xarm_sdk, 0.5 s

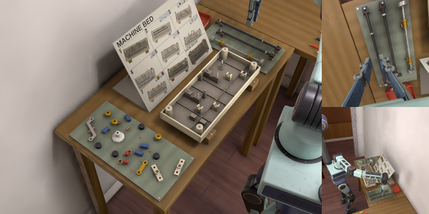R 309 -592 100, -2 -1 -100, 25 97 -1, 24. Base. Camera 160 663 1093, 25 -56 -79, -92 -40 -1
arm.set_servo_cartesian([308.8, -591.5, 99.6, -179.3, -0.9, 165.7])
arm.set_gripper_position(145)
base.move(0.0, 0.0, 0.0)

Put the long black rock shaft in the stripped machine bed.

arm.set_servo_cartesian([311.1, -603.5, 88.7, -178.3, -0.7, 165.3])
base.move(-0.2, -0.2, 0.0)
